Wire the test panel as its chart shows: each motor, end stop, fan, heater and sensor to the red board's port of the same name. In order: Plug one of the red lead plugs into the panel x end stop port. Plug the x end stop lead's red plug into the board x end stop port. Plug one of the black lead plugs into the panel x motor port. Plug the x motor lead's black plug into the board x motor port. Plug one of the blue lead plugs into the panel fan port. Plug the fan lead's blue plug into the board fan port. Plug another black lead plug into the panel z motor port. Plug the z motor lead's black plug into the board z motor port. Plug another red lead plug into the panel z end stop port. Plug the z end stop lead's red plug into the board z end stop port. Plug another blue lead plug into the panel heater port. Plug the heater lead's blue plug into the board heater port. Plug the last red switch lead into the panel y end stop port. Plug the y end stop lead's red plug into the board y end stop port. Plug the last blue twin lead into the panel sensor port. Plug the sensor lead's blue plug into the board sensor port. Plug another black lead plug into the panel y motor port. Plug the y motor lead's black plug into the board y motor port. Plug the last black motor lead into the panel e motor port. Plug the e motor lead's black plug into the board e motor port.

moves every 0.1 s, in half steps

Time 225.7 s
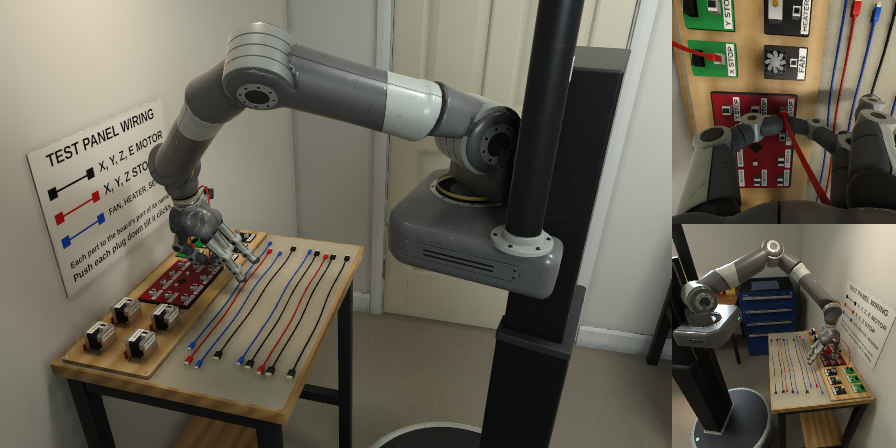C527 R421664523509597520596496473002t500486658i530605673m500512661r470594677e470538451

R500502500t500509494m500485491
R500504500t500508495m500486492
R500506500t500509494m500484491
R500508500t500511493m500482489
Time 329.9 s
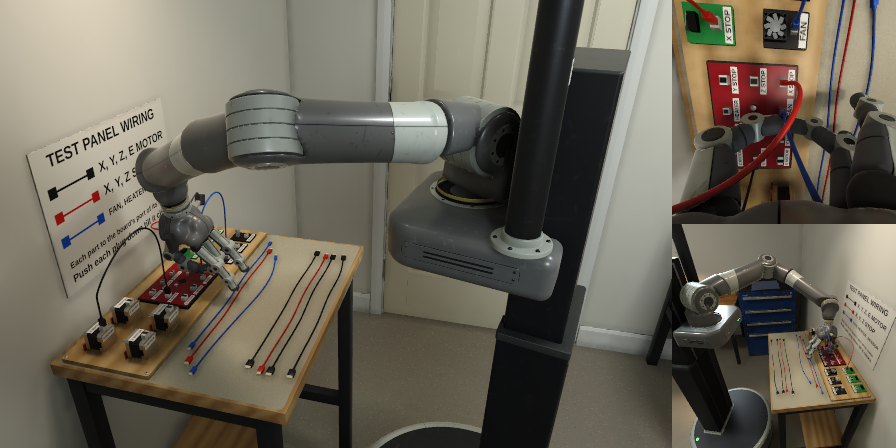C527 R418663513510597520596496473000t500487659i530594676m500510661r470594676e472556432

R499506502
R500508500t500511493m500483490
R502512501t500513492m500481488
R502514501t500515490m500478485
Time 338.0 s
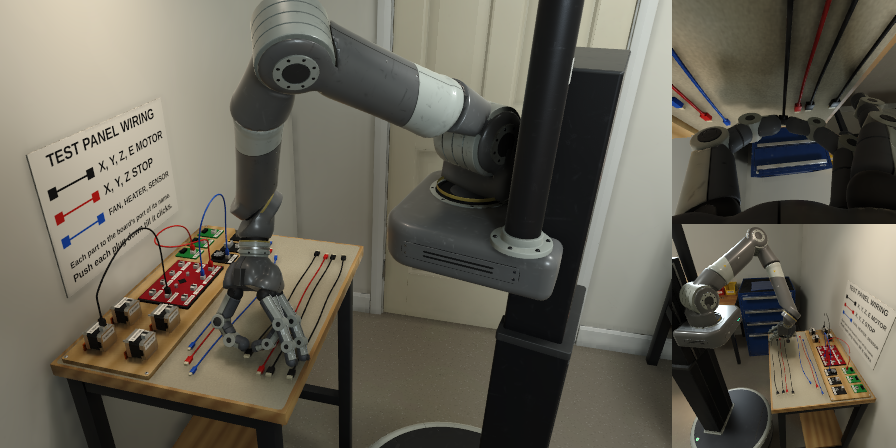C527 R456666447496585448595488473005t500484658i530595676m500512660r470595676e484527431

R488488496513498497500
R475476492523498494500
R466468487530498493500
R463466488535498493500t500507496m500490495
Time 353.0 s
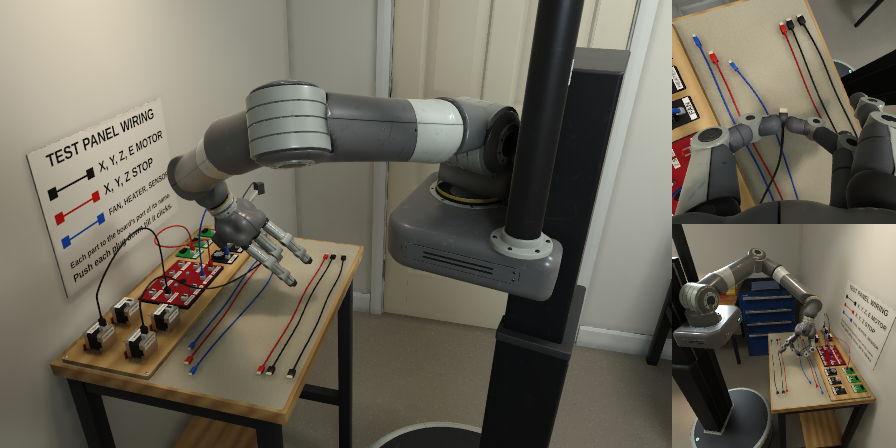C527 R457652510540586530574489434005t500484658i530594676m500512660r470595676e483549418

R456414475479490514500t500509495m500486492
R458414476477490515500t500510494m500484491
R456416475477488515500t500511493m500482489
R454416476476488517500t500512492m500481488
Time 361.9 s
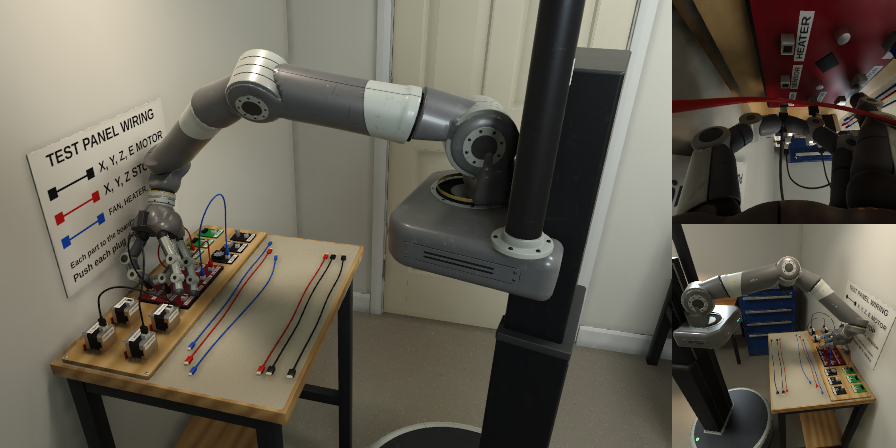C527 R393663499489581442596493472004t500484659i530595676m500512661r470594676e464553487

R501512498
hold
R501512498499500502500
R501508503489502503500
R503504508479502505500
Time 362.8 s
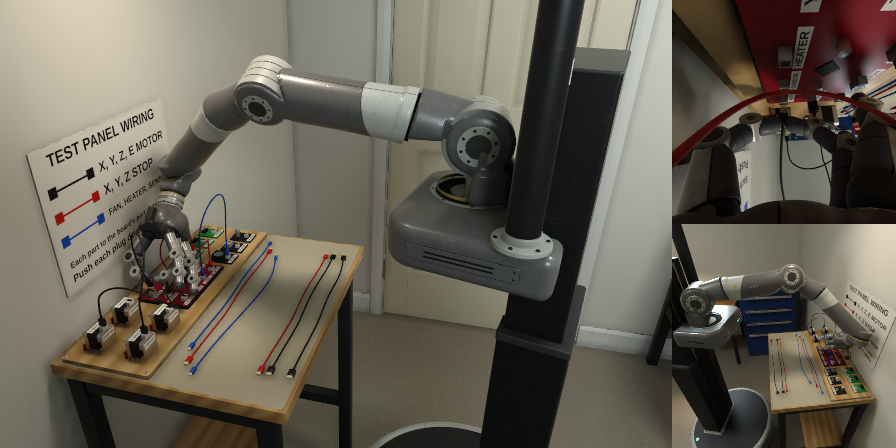C527 R393662501485568428595491472004t500484659i530595676m500512661r470594677e466558499

hold
hold
R500510500
R500512500
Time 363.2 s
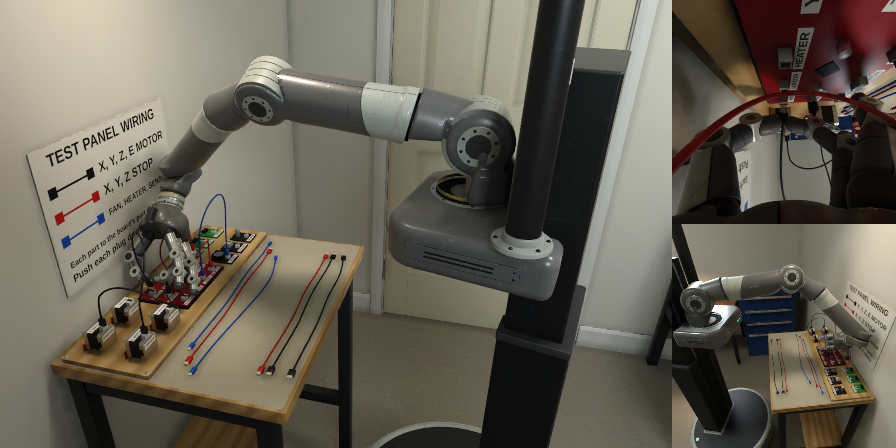C527 R393662501485568428595491472004t500484659i530595676m500512661r470594677e466558499

hold
R500510500
hold
hold
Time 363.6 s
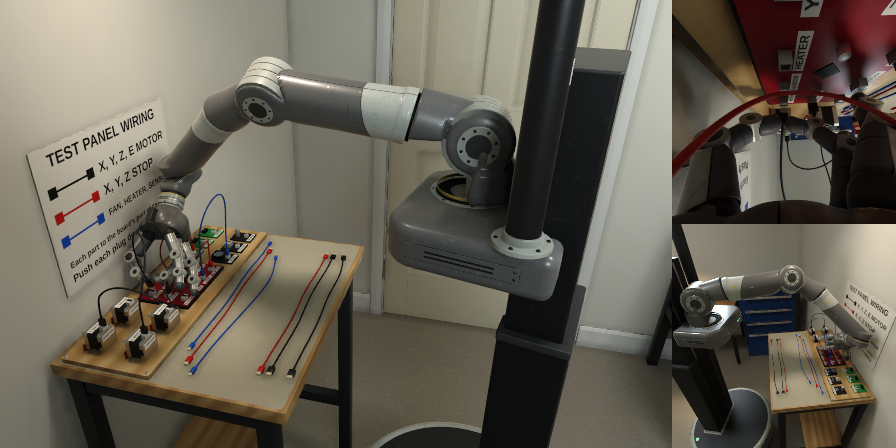C527 R393662501485568428595491472004t500484659i530595676m500512661r470594677e466559499

R501498498
R501490498
R500490500
R500490504
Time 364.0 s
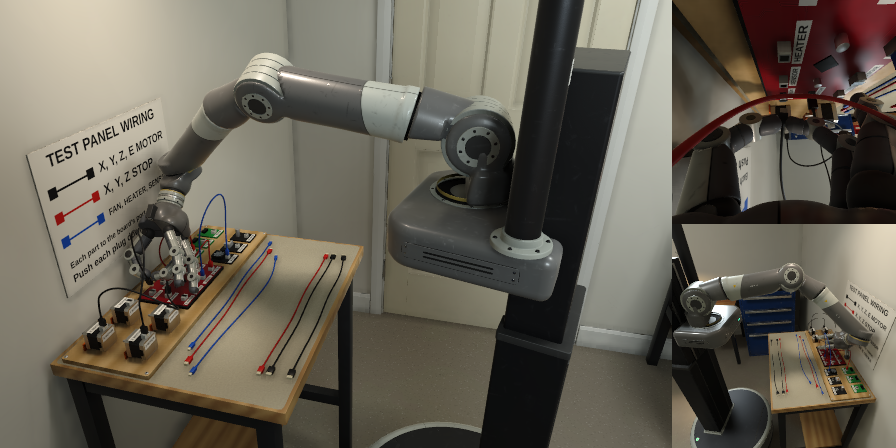C527 R393660501485568428595491472004t500484659i530595676m500512661r470594677e466557499

R502492505
Rt500511493i500499500m500484491r500499500
Rt500507495m500489494
hold
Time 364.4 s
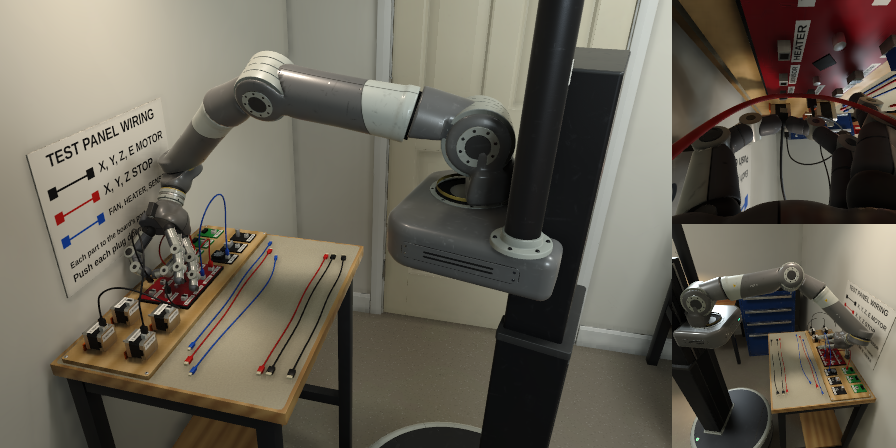C527 R394660501485568428596491472004t500484659i530594677m500512661r470593677e466556499

R500502500502500501500
R499506502510498498500i500501500r500501500
R501510503516498495500e492498467
R500514500t500508495e494504472
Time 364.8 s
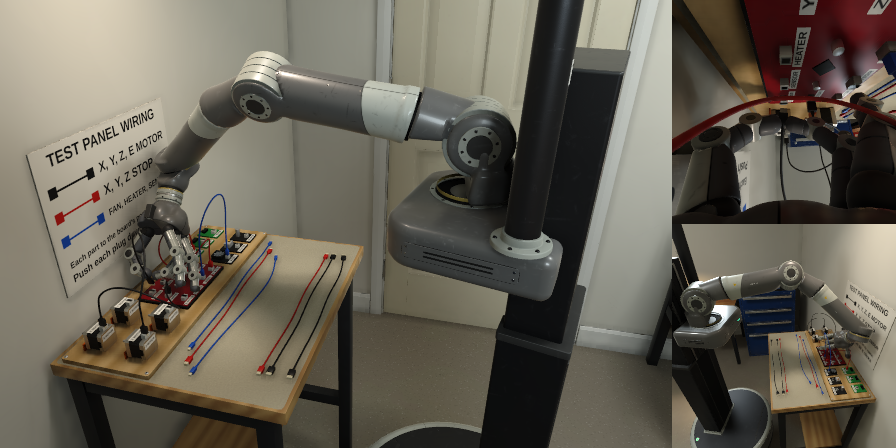C527 R394661502487573433596492472004t500484659i530595676m500512661r470594676e465555495

R499514497505500498500
R500510496
R498502490
R497500492
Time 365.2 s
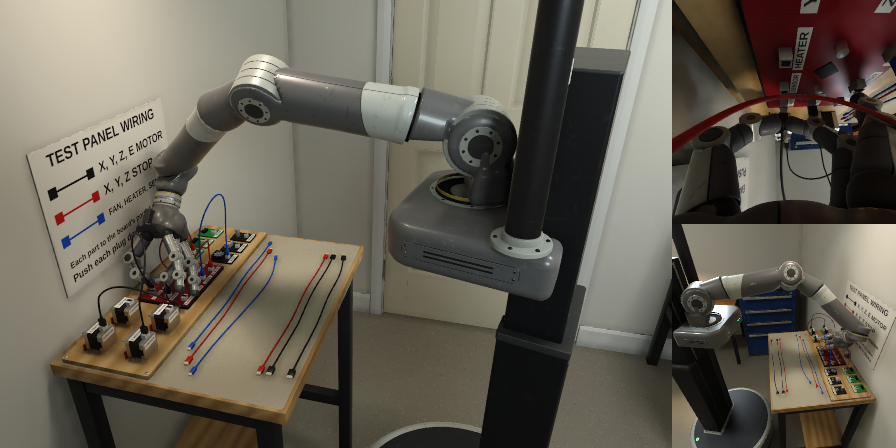C527 R393663500487574434596491472004t500484659i530595676m500512661r470594677e465556493

hold
hold
hold
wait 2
R499504497
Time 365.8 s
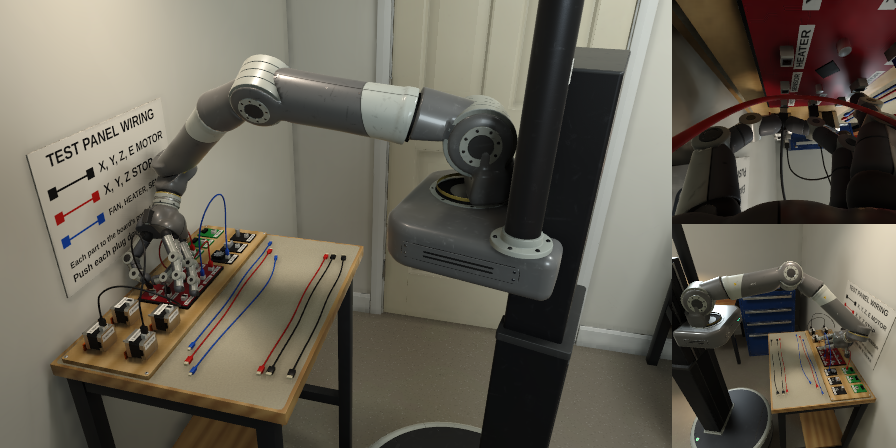C527 R393663500487574434596491472004t500484659i530595676m500512661r470594677e465556493

R501506494
R500508496
R501508498502500501500m500488493
R502504501514498498500t500510494m500486492
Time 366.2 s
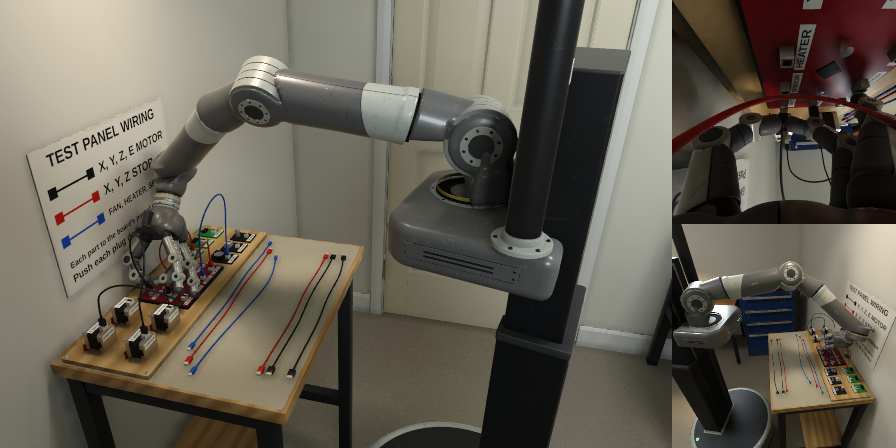C527 R393664500487574434596491472004t500484659i530595676m500512661r470594677e464557492

R504502502529498497500m500484491
R503500504535498498500t500512492m500482489
R504498505538498497500t500513492m500481488
R505498507538498497500t500514491m500480487
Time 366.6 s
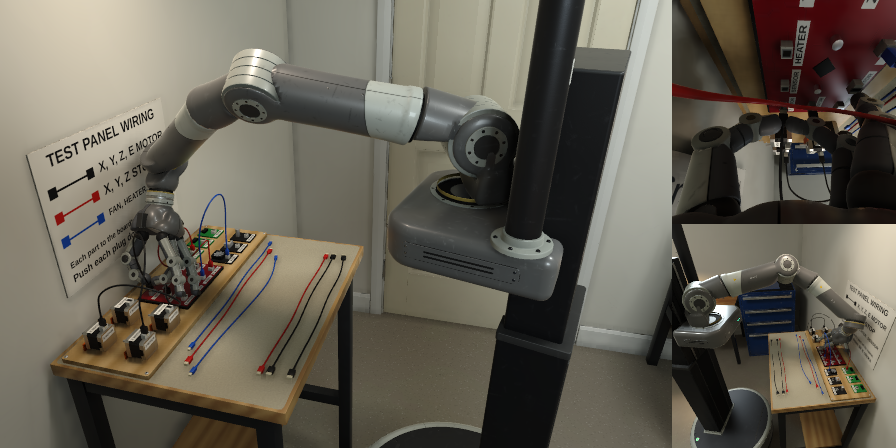C527 R394664501491588453596495472004t500484659i530595676m500512661r470594677e464551478

R504498505535498498500
R503500504523498498500t500513492m500481489
Rt500514491m500480487
Rt500513492m500481489
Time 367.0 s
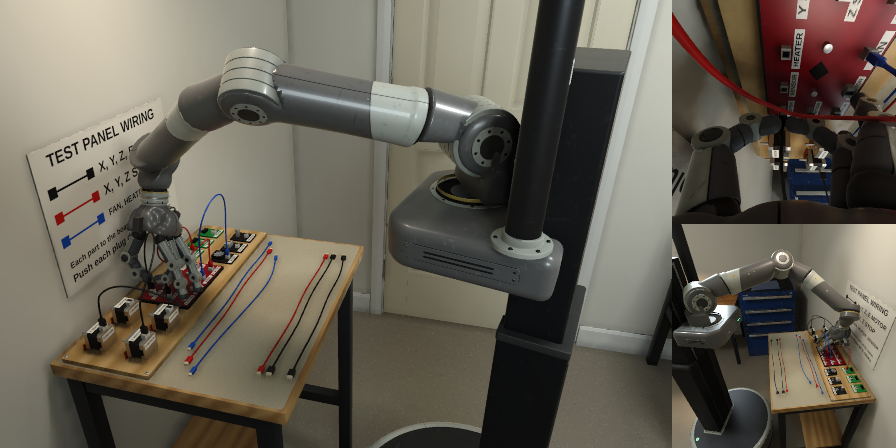C527 R394663501492594468596499473004t500484659i530595676m500512661r470594677e464549467

Rt500514491m500480487
hold
hold
hold
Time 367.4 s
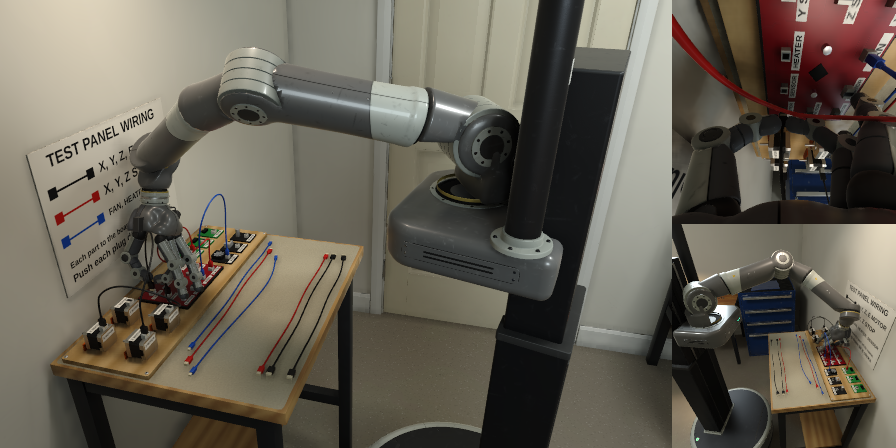C527 R394663502492594468596499472004t500484659i530595676m500512661r470594677e464549467

R497500501t500518487m500473481r500501499
Rt500520486m500471479
R497504501
R497506501m500470479
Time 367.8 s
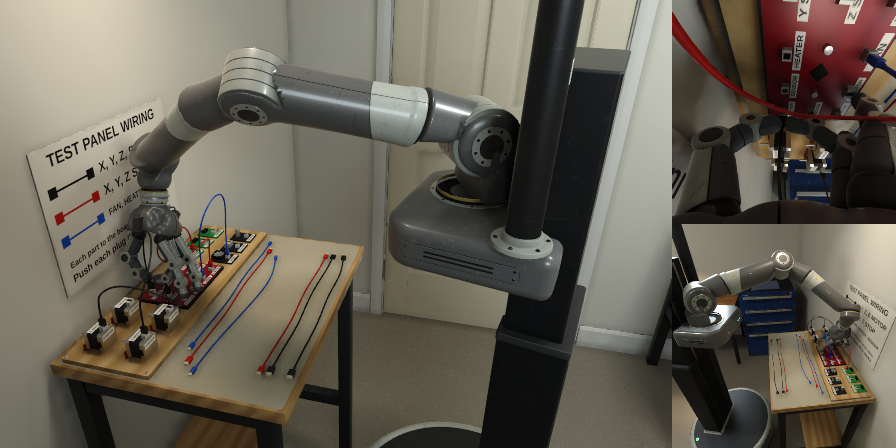C527 R394663502492595468596498473004t500484660i530596676m500512661r470595676e464549468

R500508500
R501510498r500499501
R501510498
hold
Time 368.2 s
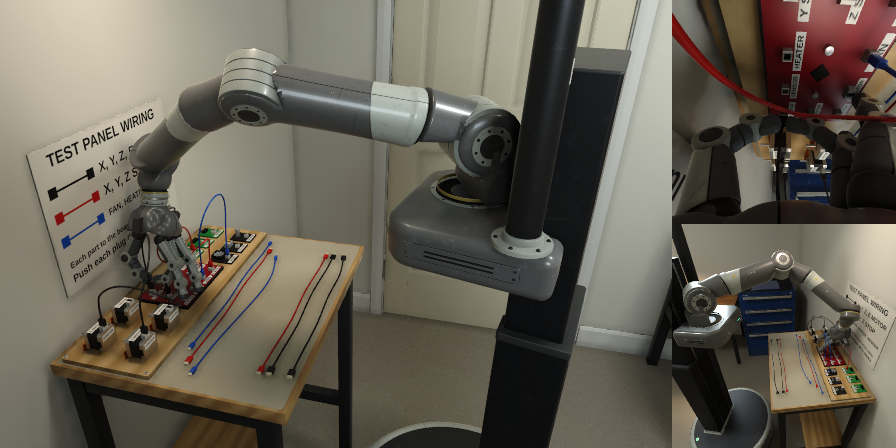C527 R394664502492594468596499472004t500484660i530596676m500512660r470595676e464550468

R501510498
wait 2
R504512497
R504514497
R504518497
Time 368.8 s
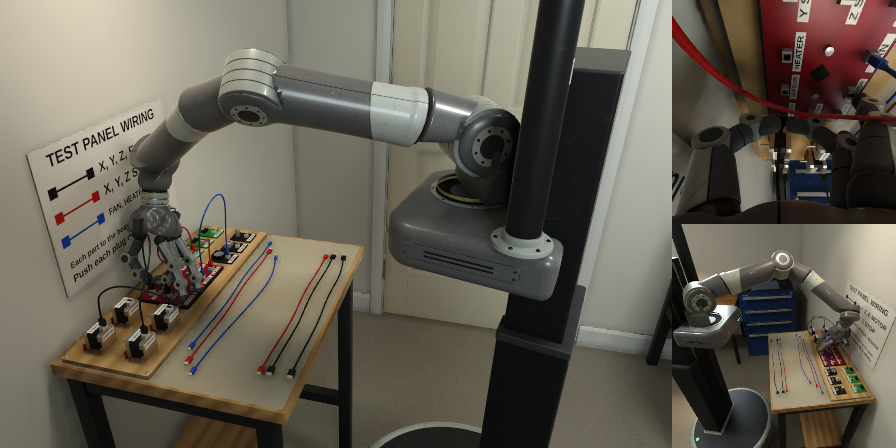C527 R394664502492594468596499472004t500484660i530597676m500512660r470594677e464550468

R504520497
hold
hold
hold
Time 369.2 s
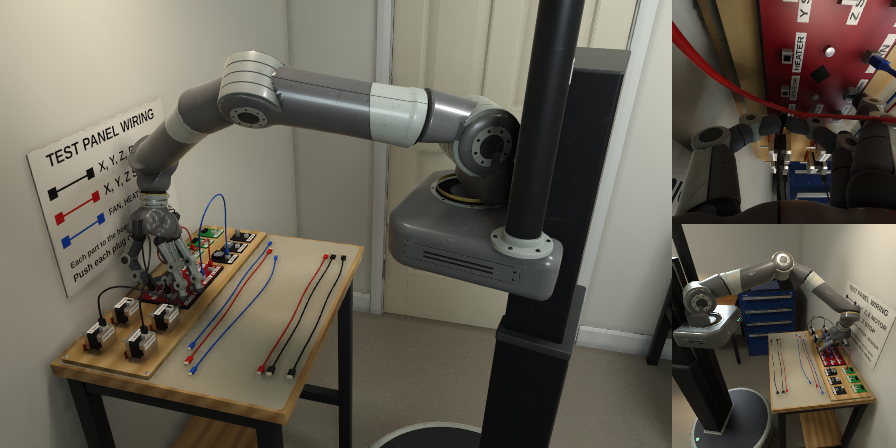C527 R394665502493595468596498473004t500484660i530597675m500512661r470594677e464551468

R504506497
R504498497
R501496498
Rt500521485m500470477
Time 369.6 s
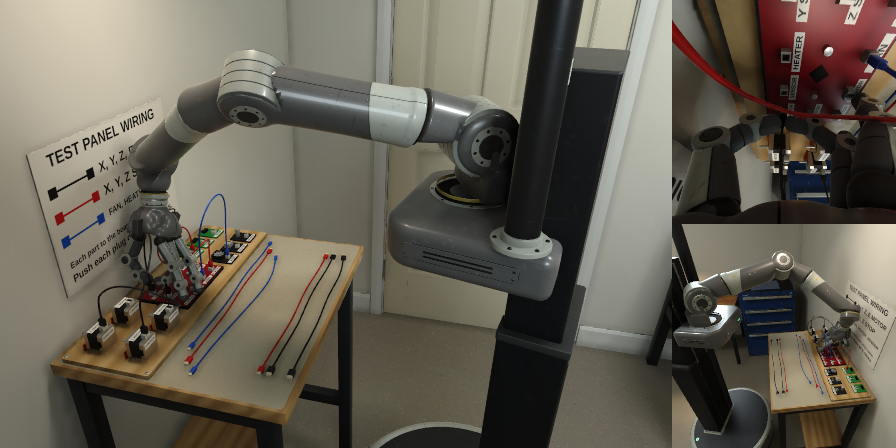C527 R394664502493595468596497473004t500484660i530596676m500511662r470594677e464550468

R501498498
hold
Rm500470477r500501499
R501500498t500517489i500506497m500477484r500508496
Rt500507494i500513493m500491493r500519490
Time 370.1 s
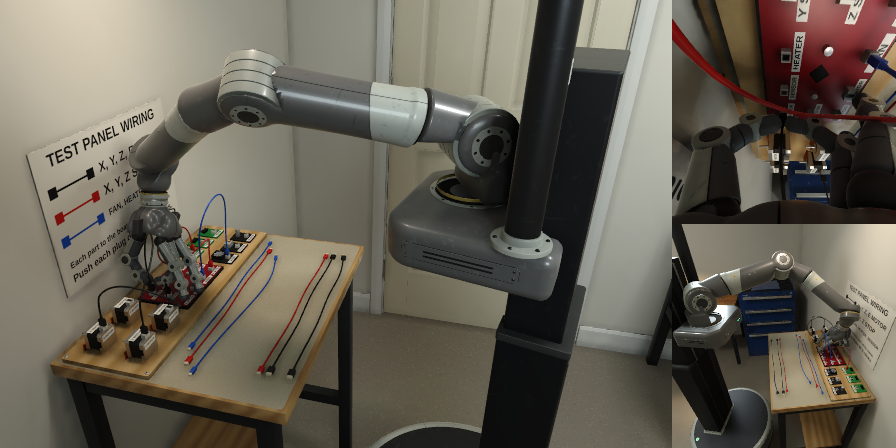C527 R394664502493595468596498473004t500484660i530599674m500511662r470599674e464550467

Rt500500498i500519488m500502498r500522487
R502500501t500499498i500516490m500504499r500520485
R503496504i500515489m500504499r500514489
R503490508501500503500t500498499i500511492
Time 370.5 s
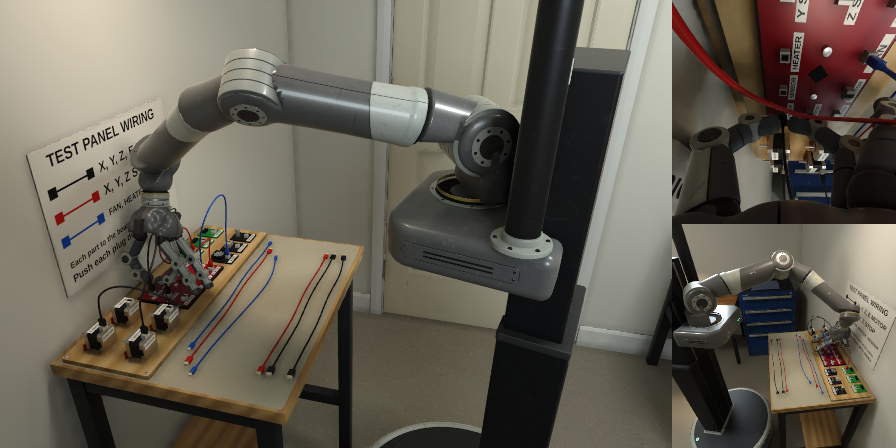C527 R395664502492595468596499473008t500484658i530619662m500515660r470623658e464549467

R503482511503500511500t500499500i500508494m500501500
R504472513504500522500m500499500
R509462514507500530500m500499500
R513452514509500534500
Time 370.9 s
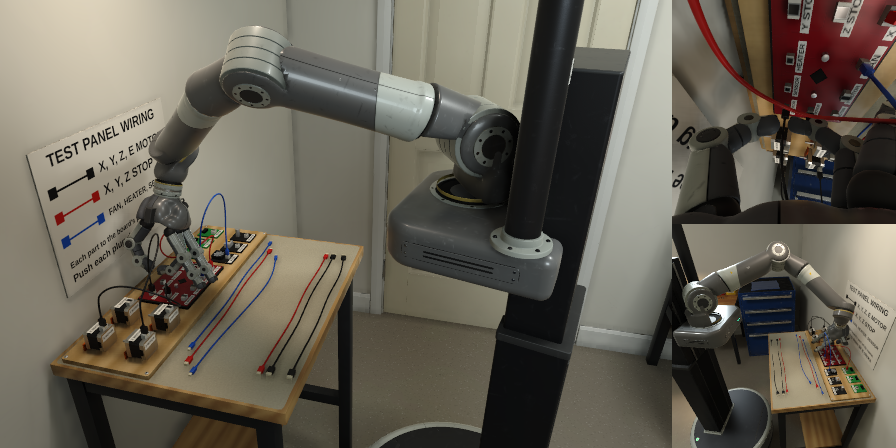C527 R395657505475593472595517473009t500483658i530623659m500515660r470625657e467541463

R513444509511500535500i500502498e532436460
R515438506509500534500e535436462
R515430501509500534500
R516420499509500531500
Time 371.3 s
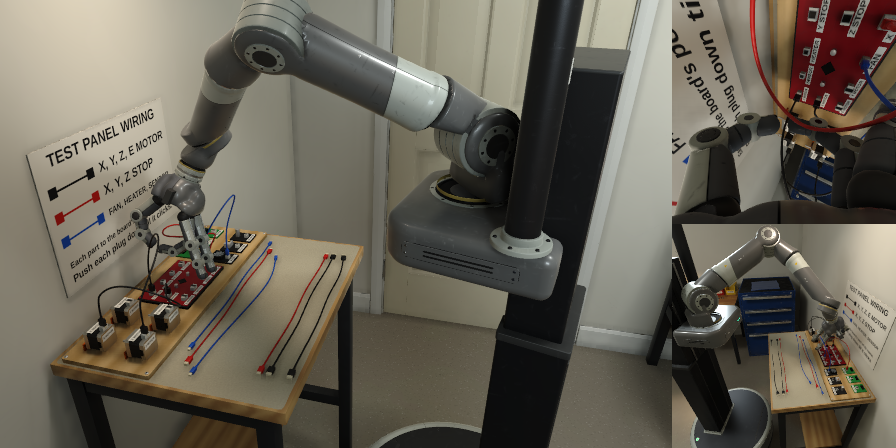C527 R398642506451585480587544475009t500483658i530623659m500515660r470625657e475526455

R512410499506500519500
R504402500
R498398499e544446489
R504400500502500496500e546452485
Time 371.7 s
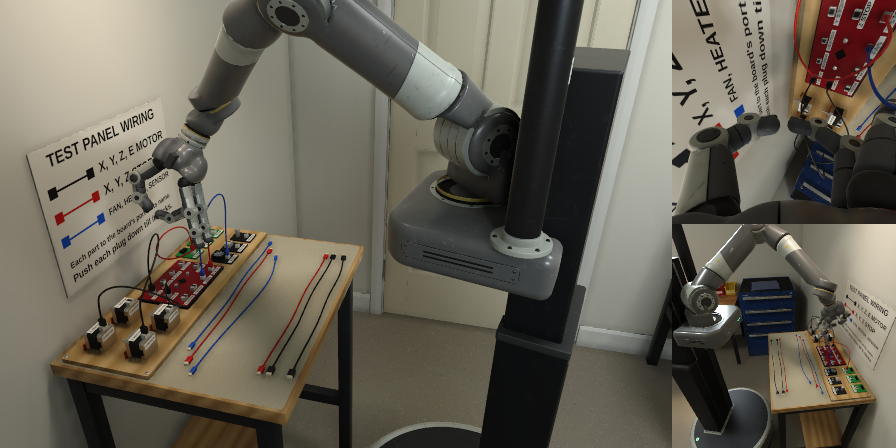C527 R399621506447583482584549476009t500483658i530623659m500515660r470625657e485512452

R525412504508502488500e550458474
R551430510517504480500e550466460
R576462514519504476500i500503497e543478452
R592492518520504474500
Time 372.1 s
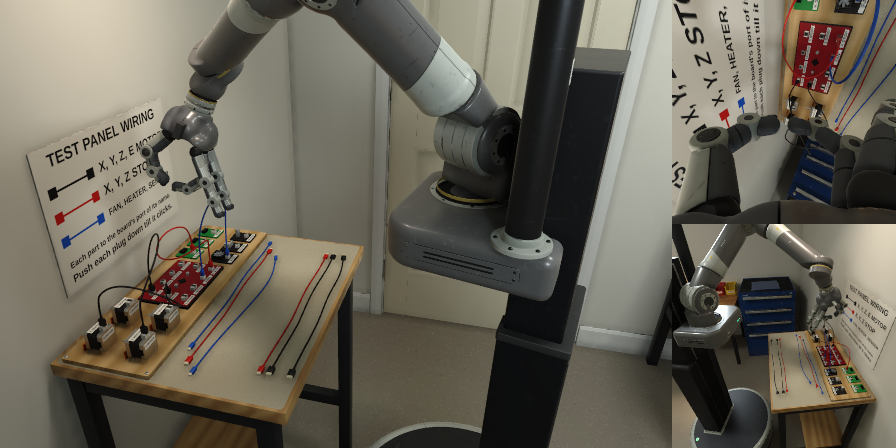C527 R413609508458591493589540479009t500483658i530623659m500515660r470625657e496504445

R597508521522504475500
R600510520522504475500
R603508519522504475500
R599510522522504475500
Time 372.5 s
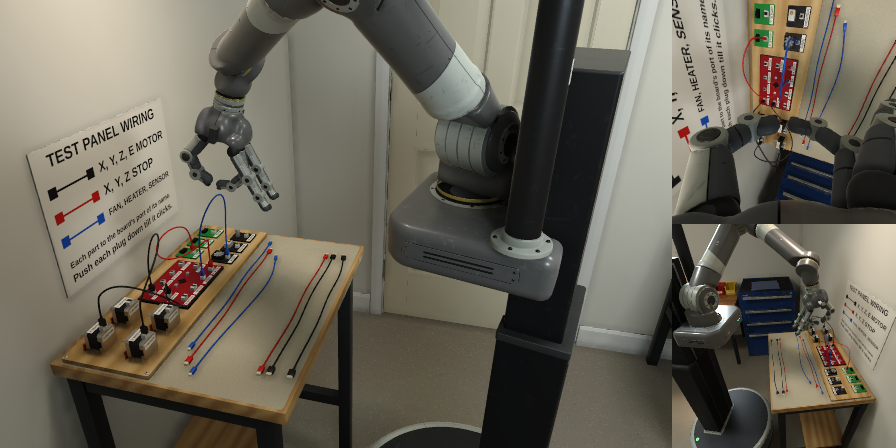C527 R435610513474596508594527481009t500483658i530622659m500515660r470625657e503504434

R595520524521504473500
R592532527521506473500e493546444
R579552530523506473500
R567568532523504473500
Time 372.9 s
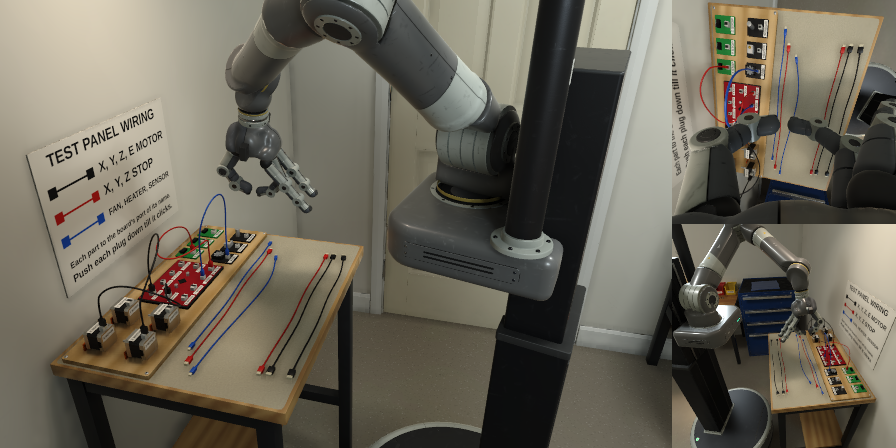C527 R454619519493597524597512481009t500483658i530622659m500515660r470625657e502512423

R560578536522504475500
R559580537522504475500
R559578535522504475500
R560578533522504475500
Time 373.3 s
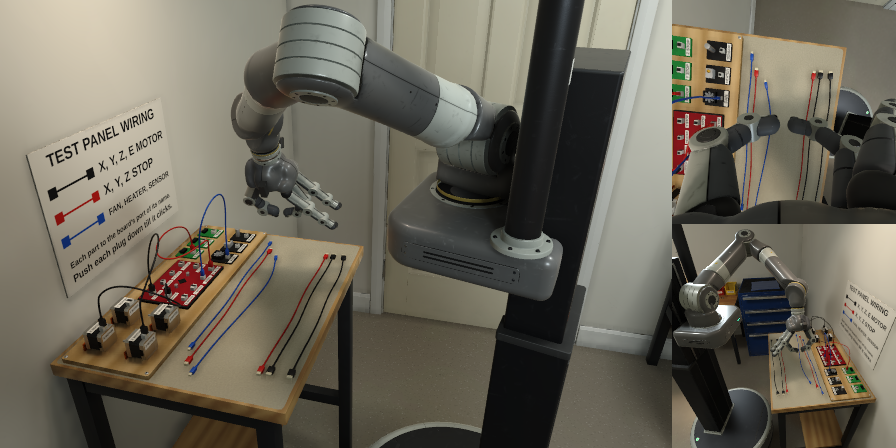C527 R467636527511592538598497479009t500483658i530622659m500515660r470625657e493529417

R559578535521504477500
R557578534521504477500
R557578534520504479500e473610482
R557576534518504482500e478602491
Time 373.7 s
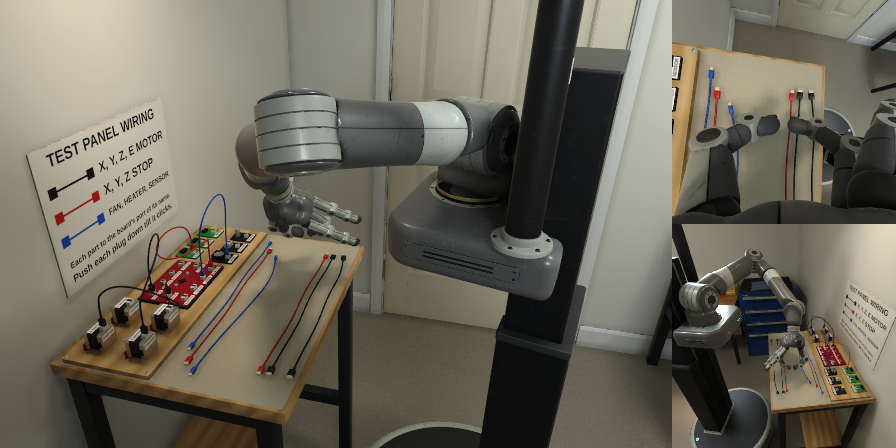C527 R480654535527582551595484475009t500483658i530622659m500515660r470625657e485552413

R551564528e480568508
R540550523502500496500e481532515
R528532516
R516520508
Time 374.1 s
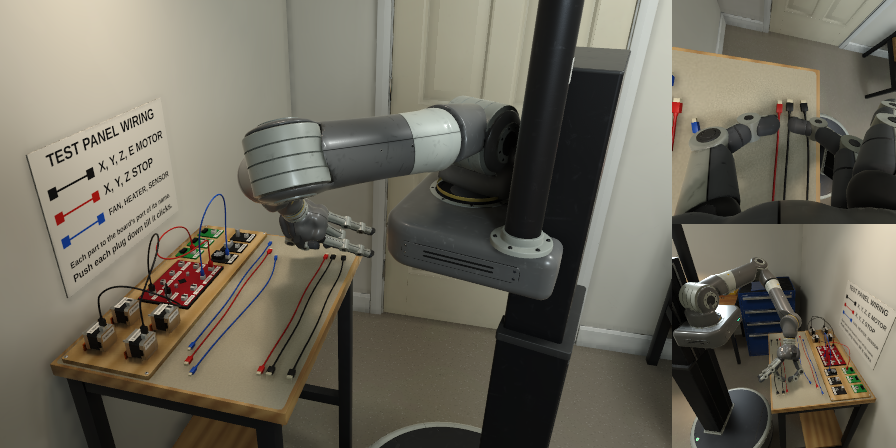C527 R488663539530580553595481474009t500483658i530622659m500515660r470625657e481562416

R507510504
hold
hold
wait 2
R503518513
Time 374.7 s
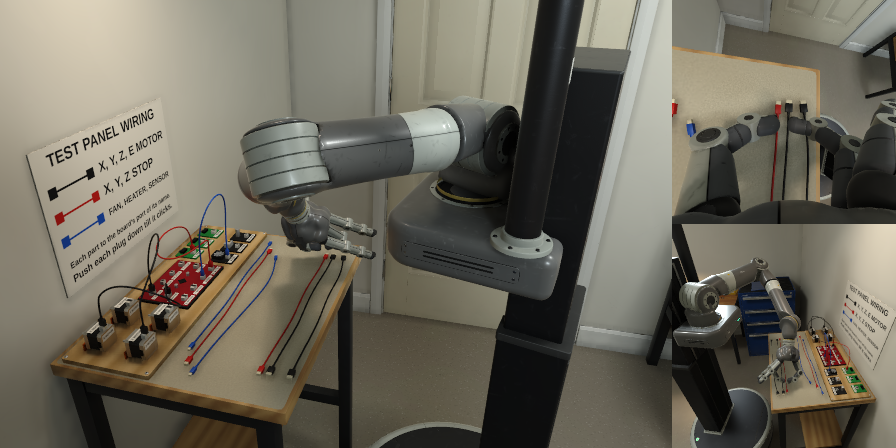C527 R489664539530580552595482474009t500483658i530622659m500515660r470625657e480562417

R503534524
R503536524
R503528513
R503520504
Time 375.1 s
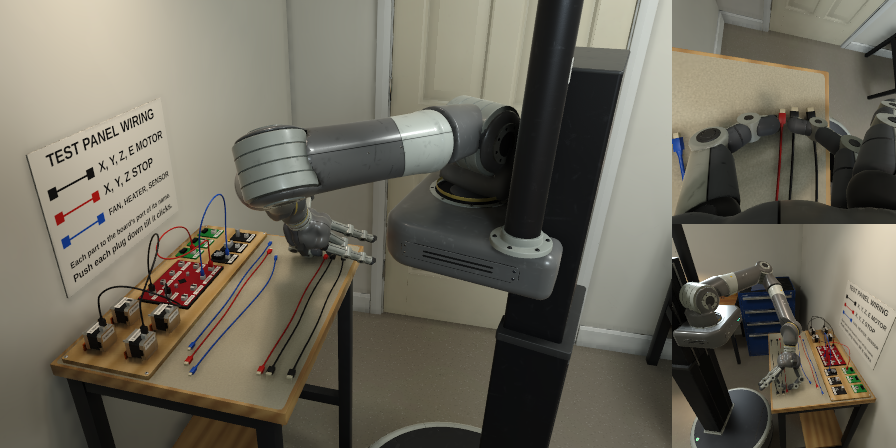C527 R490671544530580552595481474009t500483658i530622659m500515660r470625657e476567422

R500512500
R500506500
hold
hold
Rt500503500i500502498m500496500
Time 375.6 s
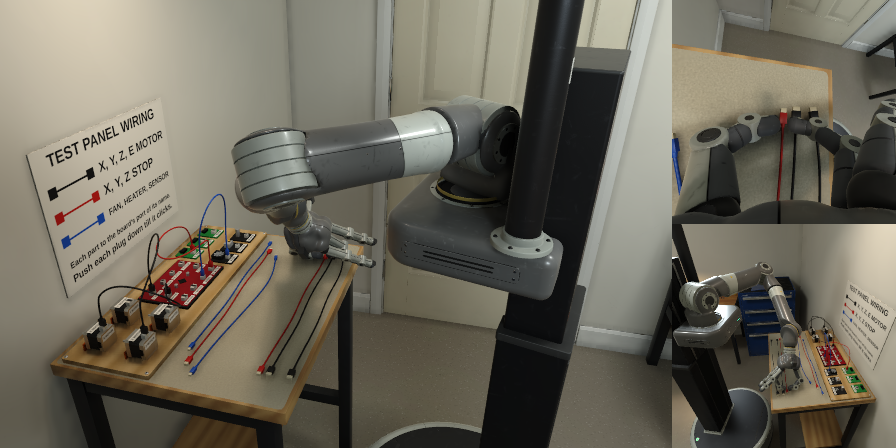C527 R490673544530580553595482474008t500483657i530622659m500515660r470625657e476567423

Rt500504500m500495500
Rm500495500
Rt500504501i500503497m500495500
Rt500500499i500502498m500497498r500499501
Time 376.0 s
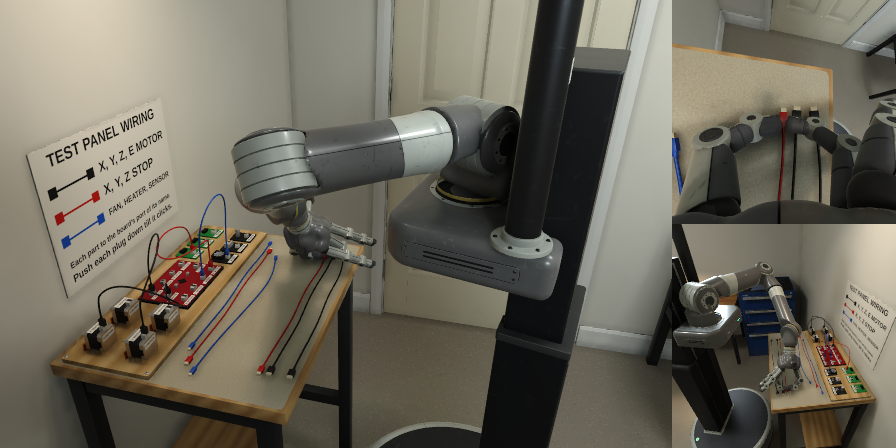C527 R489673544530580553595482474003t500486658i530621660m500512661r470625657e476567423

R502502501t500500499i500499500r500496503
Ri500498501m500497497r500495505
Ri500499501r500495504
Ri500501499r500493505
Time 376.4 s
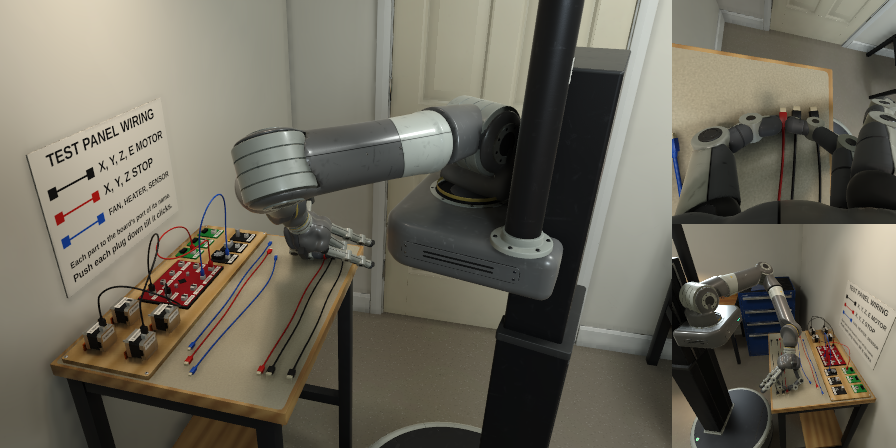C527 R489673544530580552595482474003t500485657i530615665m500511660r470620661e476567423

hold
Ri500501499r500494504
R502500501t500502500i500498501m500496498
R502492501t500505497i500496503m500490494r500496503
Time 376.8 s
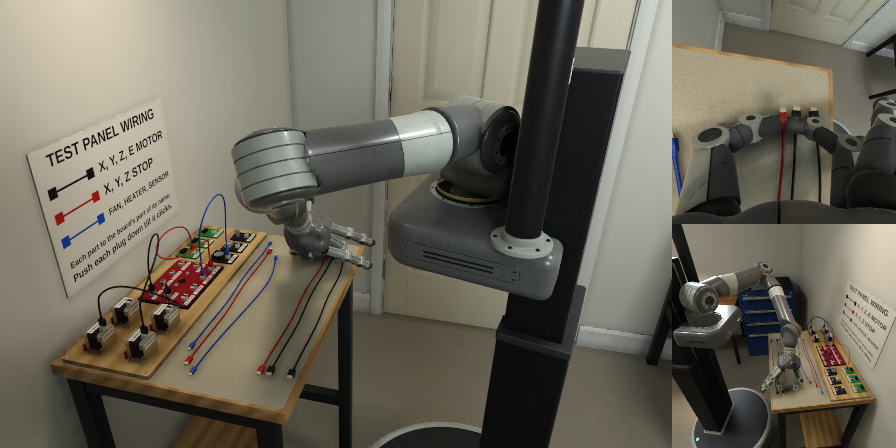C527 R490673544530580552595482474003t500485657i530616664m500511660r470613666e476567423

R502484501t500509495i500494504m500484490r500494504
R500476500t500508495i500492505m500487492r500492505
R500472500t500505498i500492505m500492496r500492505
R500476500t500505497i500492505r500492505
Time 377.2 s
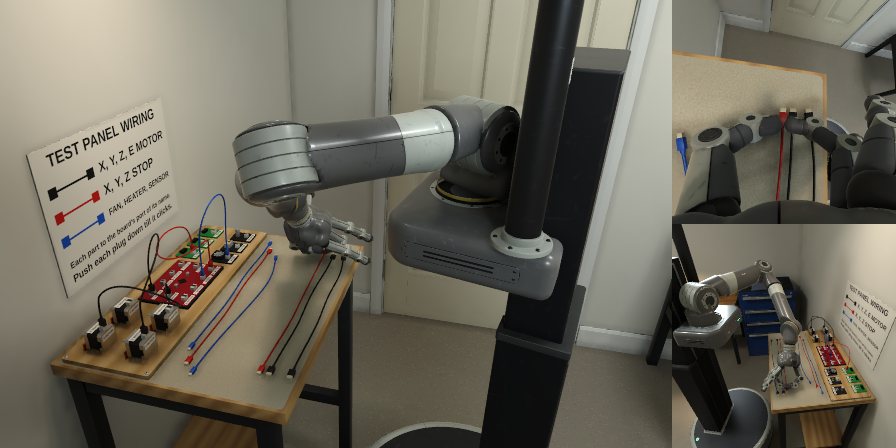C527 R490668544530580552595482474002t500485658i530608669m500511660r470605671e477564422

R500484500i500492505r500492504
R500492500i500492504
hold
Ri500495502r500497501
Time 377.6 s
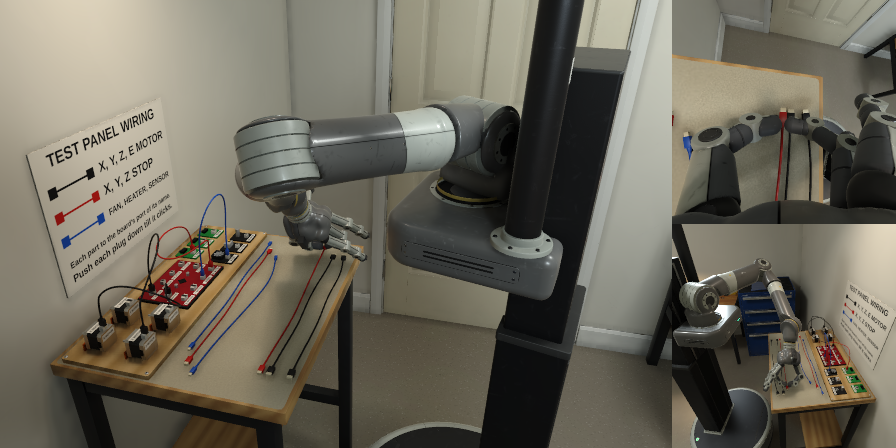C527 R490666544530580552595482474002t500485658i530598675m500511660r470597675e477563421

Ri500496502
R503500504
R505498521
R512496542
R519494568e466500557
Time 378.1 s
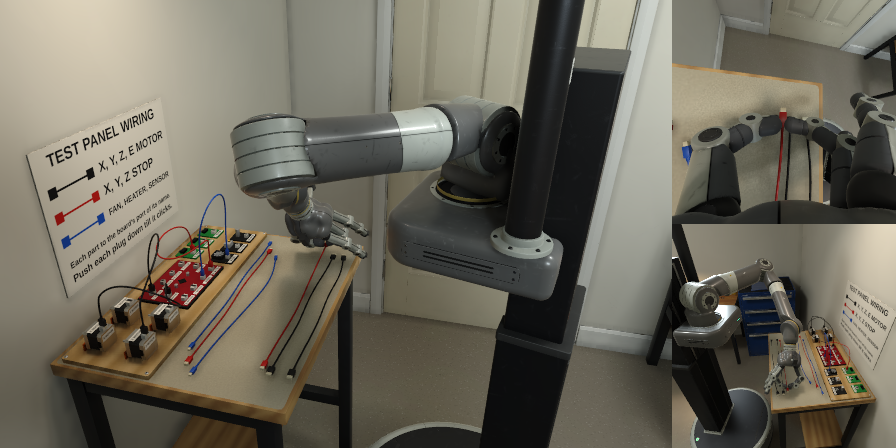C527 R491666548530580552595482474002t500485658i530595676m500511660r470595676e475563426

R518490583499500502500
R496482581494502504500t500506496
R470472568488502505500t500507495m500490494
R440464539479502510500t500506496i500499500m500491495r500499501
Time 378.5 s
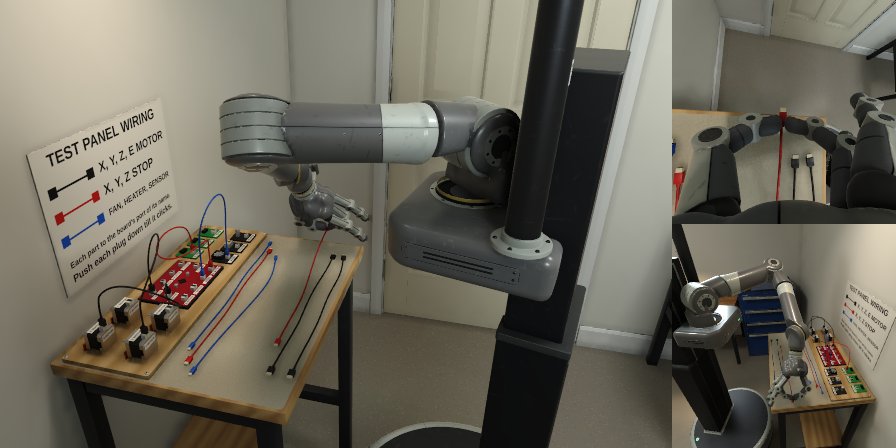C527 R491663563529582549595482473002t500485658i530595676m500511660r470595676e467559444

R416462511471502512500t500505497m500493496
R406458499468502515500m500492495
R406460499468502515500t500507496i500501500m500490494
R405462501466504514500t500508495m500488493
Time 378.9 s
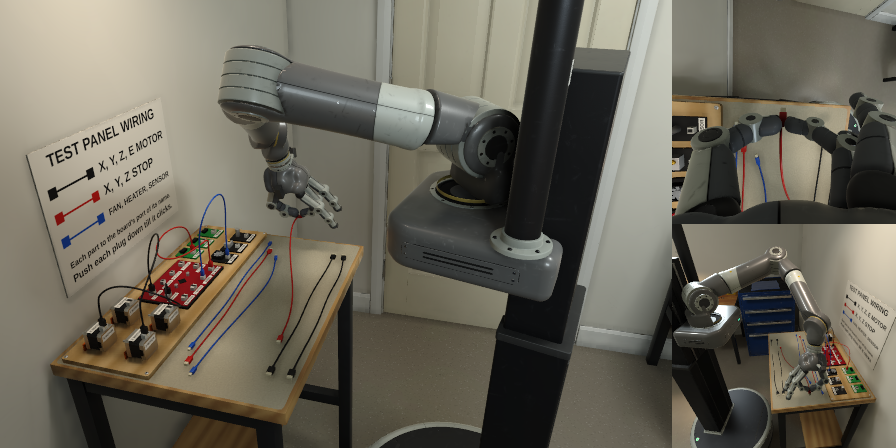C527 R471653566521594528596486476002t500485658i530594676m500511660r470594677e467544459

R405466501465504516500t500509494m500486492
R402476506465502516500t500510494m500485491
R400488511465502516500t500511493m500483490e503488607
R398498515465504516500e504506615
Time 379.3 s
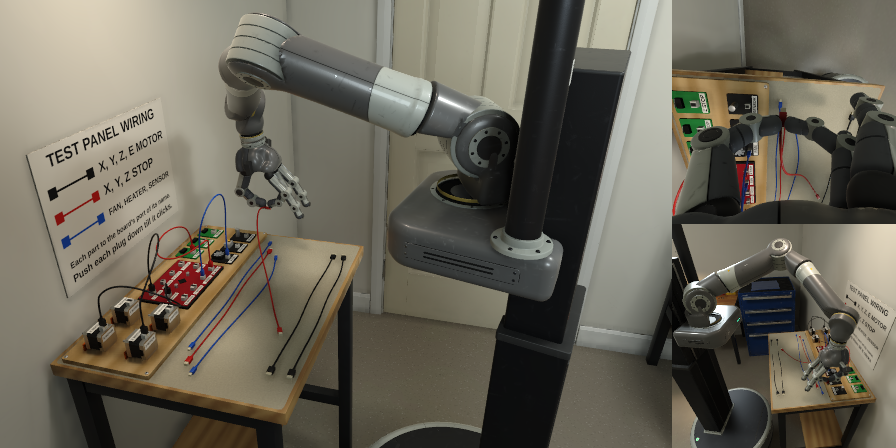C527 R449648567511599503597490476002t500485658i530595676m500511660r470594677e468537479

R398502515465504516500t500513492m500482489
R400502516465502516500
R404502516465502516500
R415512512468504515500
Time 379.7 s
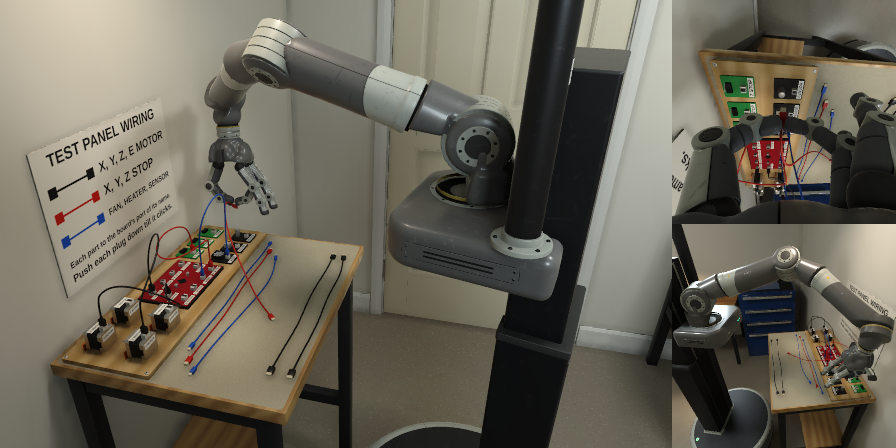C527 R430648570502598481597493476002t500485658i530595676m500511660r470594677e471543505

R429520511472504515500
R438526506475502514500
R457540505480502512500
R477554502485502508500
